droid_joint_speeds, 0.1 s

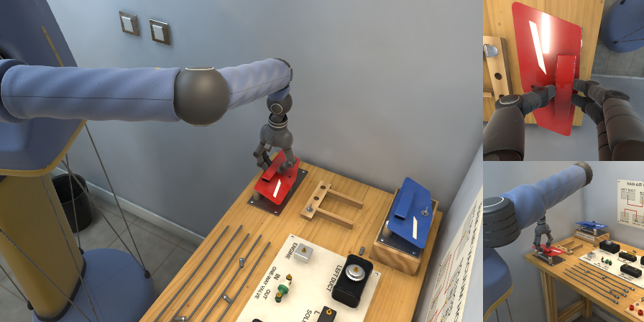R joints 97 8 -114 85 -67 9 11, 792 91 88, -1 1 -100, -92 39 1, 25, tips 0 -24 175, 15 24 177, -15 24 177. Torso joints 822. Base. Camera 793 -991 1067, -8 74 -66, 99 11 0

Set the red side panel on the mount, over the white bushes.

[-0.02, 0.00, -0.01, -0.01, 0.01, -0.02, 0.00, 0.93, 0.000, 0.000, 0.000, 0.000, 0.000, 0.000, 0.000, 0.000, 0.000, 0.000, 0.000, 0.000, 0.00]
